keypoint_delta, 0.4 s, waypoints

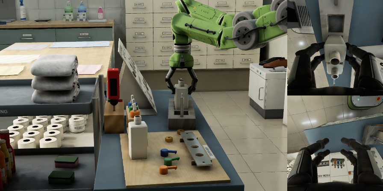R 181 349 1898, 0 100 0, -9 0 -100, 30, tips 18 -23 147, 18 23 147, -18 23 147, -18 -23 147. L 142 403 1598, 0 100 0, -100 0 8, 45, tips 18 30 146, 18 -31 146, -18 -31 146, -18 30 146. Base. Camera 519, 0 26 97, 100 1 0

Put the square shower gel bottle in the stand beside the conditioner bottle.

R501500499499499505499499497t500499501i500501500m500500500r500499500 L501512500513500499483500501t500473490i500539484m500539484r500461484 B500500500
